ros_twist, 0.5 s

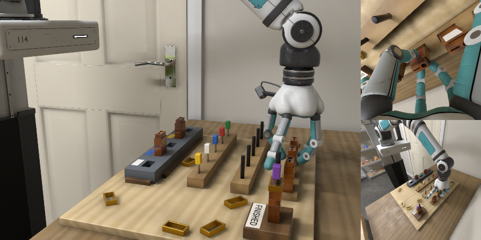R 718 133 74, 0 0 -100, 99 14 0, 26, tips 0 -20 147, 112 -37 130, 13 17 146, -13 17 146, -112 -37 130. Base. Camera 853 -639 343, -44 86 -25, 89 46 -1

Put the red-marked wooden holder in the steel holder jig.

twist: {linear: {x: -0.001, y: 0.000, z: 0.020}, angular: {x: 0.00, y: 0.00, z: 0.00}}
gripper: {position: 0.004}
thumb: {thumb_x: 0.000, thumb_y: 0.007, thumb_z: -0.001}
index: {index_x: 0.000, index_y: 0.000, index_z: 0.000}
middle: {middle_x: -0.004, middle_y: -0.002, middle_z: -0.001}
ring: {ring_x: 0.001, ring_y: -0.003, ring_z: -0.001}
little: {little_x: 0.000, little_y: 0.000, little_z: 0.000}
cmd_vel: {linear: {x: 0.000, y: 0.000}, angular: {z: 0.000}}
